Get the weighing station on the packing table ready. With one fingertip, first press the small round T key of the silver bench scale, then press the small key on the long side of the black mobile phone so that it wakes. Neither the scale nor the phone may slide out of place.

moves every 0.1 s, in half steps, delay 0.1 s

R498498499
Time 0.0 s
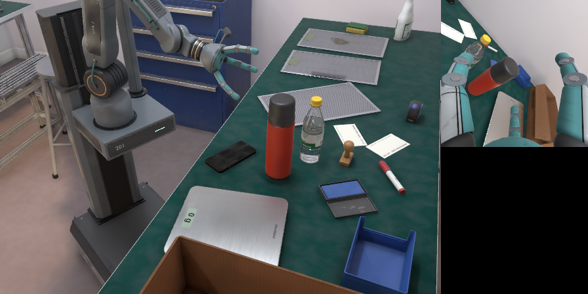C537 R517642532587529461471466410142t500418647i571541647m429541647e407573581

Rt500508503i497498502m503498502
Rt500537510i482492507m517490507
Rt500569507i462482510m536479510
Rt500592489i451476507m547472507
Rt500580476i455477502m543474502
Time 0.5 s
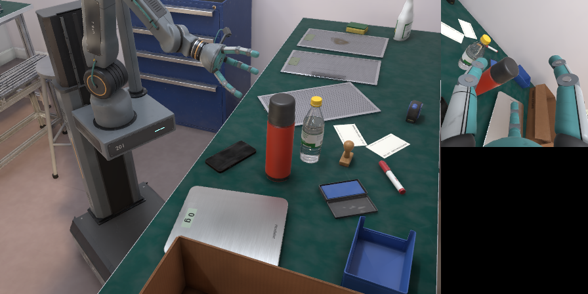C537 R517642532587529461471466410105t500451656i556534653m443533653e407573581

Rt500547478i472486499m527484499
Ri494497500m505497500
Rt500505496i498499499m502499499
Rt500494504i495496492m505497492
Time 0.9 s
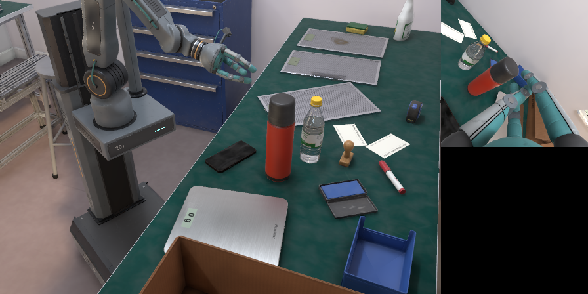C537 R517642532587529461471466410030t500527635i516514656m482510656e407573581

Rt500482510i495493473m511495474
Rt500474513i499495459m503499459
Rt500480508i506500462m496503463
Rt500485507i505504475m494506474
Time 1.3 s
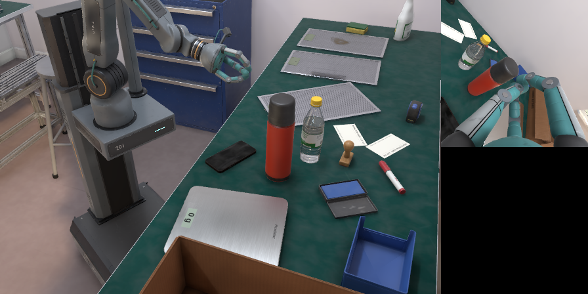C537 R517642532587529461471466410013t500520638i511506635m490504635e407573581

Rt500491504i502503490m499503487
Rt500494502i503502497m497502495
Ri501501498
R497500495499498502500
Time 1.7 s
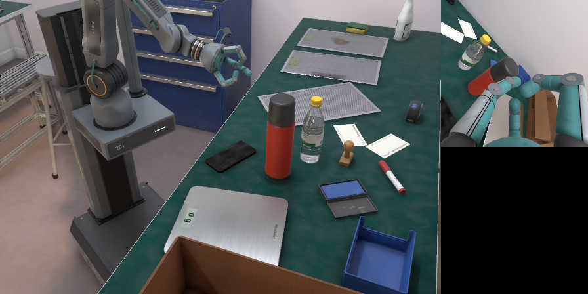C537 R517642532587529461471466410010t500504646i516509611m485509609e407573581

R492504488495494503500
R480508473488488508500
R467516455480480515500
R454524433471472523500
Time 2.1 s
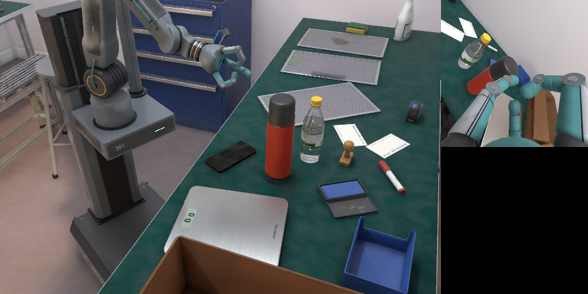C537 R516643531588530462474464410009t500500647i516510609m483509608e407573580

R441534415463464529500
R433544403456458534500
R428552396454456537500
R428560396452454539500
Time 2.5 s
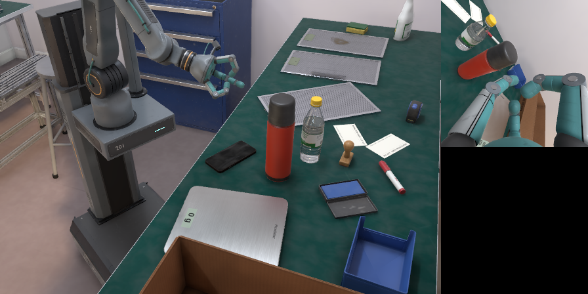C537 R509647520589535471494447416010t500500647i516510609m483509608e407573576

R428564396450452539500
R429566397450452539500
R432568397450452539500
R434568398450454539500
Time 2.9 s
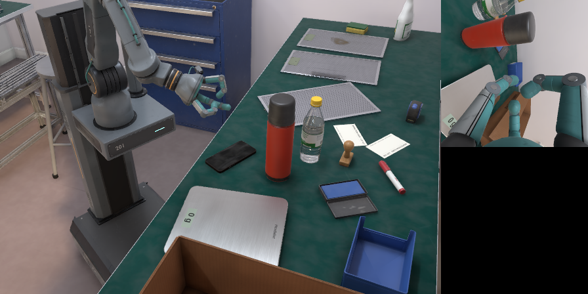C537 R498656504587546483525429435010t500500647i516510609m483509608e410576564

R437570398450454539500
R437570398450454539500
R438572399450454539500
R441572399450452539500
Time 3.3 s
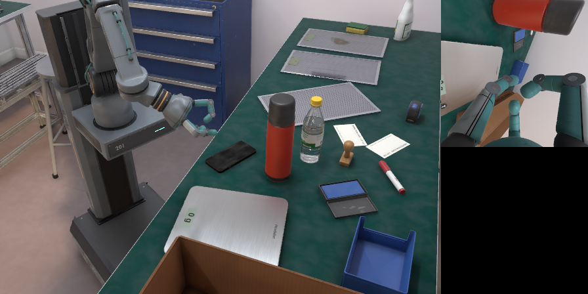C537 R489666491581557489549423460010t500500647i516510609m483509608e411581550

R442574400450454539500
R442574400450454539500
R444576402451454537500
R444576402451454537500
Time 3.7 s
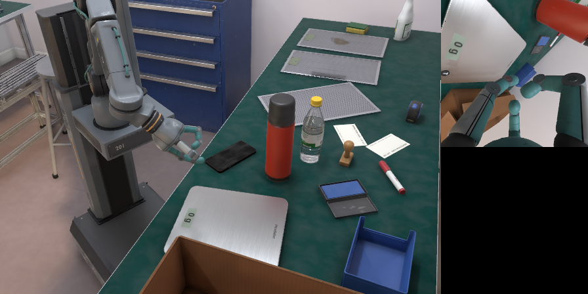C537 R479679473569571491572430500010t500500647i516510609m483509608e413587538

R446576403450454539500
R447576404450454539500
R449576405450454539500
R452572411452458536500
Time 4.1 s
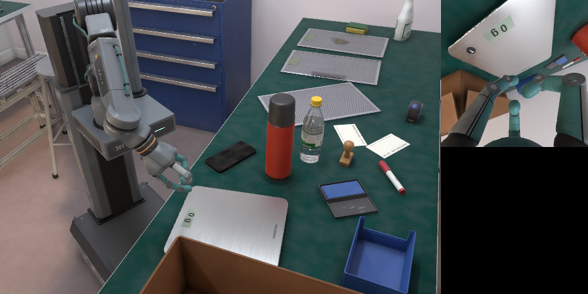C537 R471691458557581487579450535010t500500647i516510609m483509608e414594527

R457564420459462531500
R467552436467470524500
R476536454475478518500
R485522472484486513500
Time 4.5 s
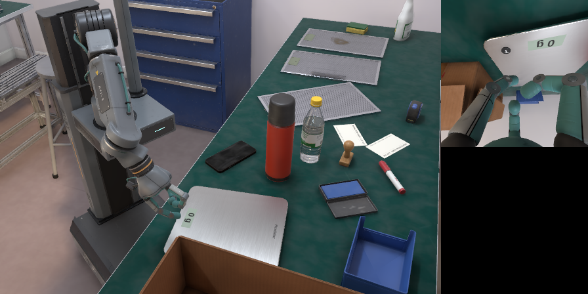C537 R464702445547586479575474561010t500500647i516510609m483509608e415602519

hold
hold
hold
hold
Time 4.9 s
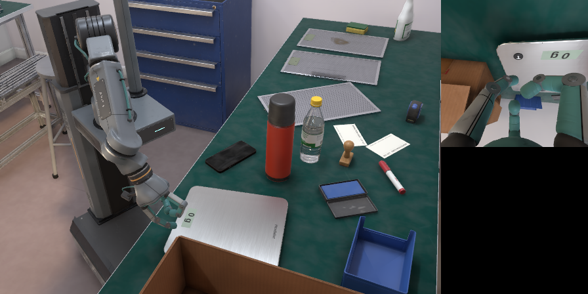C537 R462705441543587476572482567010t500500647i516510609m483509608e416604517

hold
hold
hold
R499496502
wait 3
R502506501498500499500
R503516500
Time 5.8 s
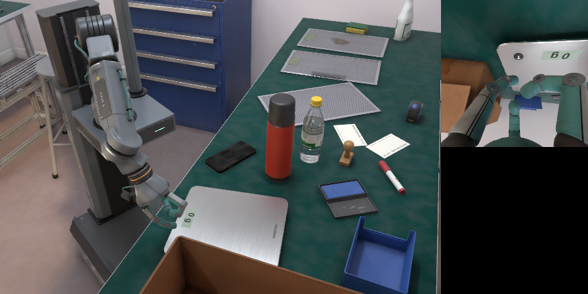C537 R462705441543587476573483567010t500500647i516510609m483509608e416604517

R506536499
R506552499
R506558499
R503554500
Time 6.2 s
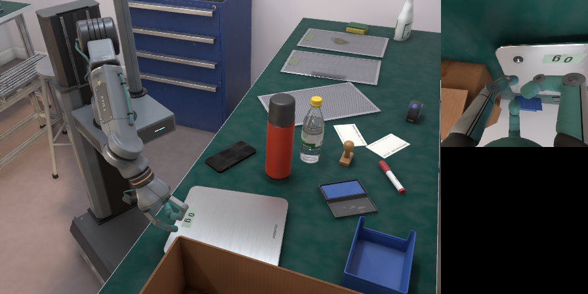C537 R462709441544587475572483567010t500500647i516510609m483509608e416606516

R502544501
R499532502
R500526503
R499522502
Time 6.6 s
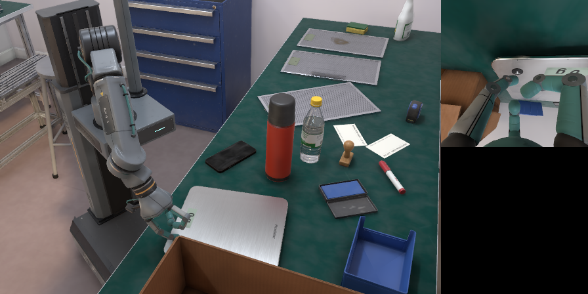C537 R463717441544587475572483567010t500500647i516510609m483509608e418610513

R500520500
R500516500
R499514502
R500512503
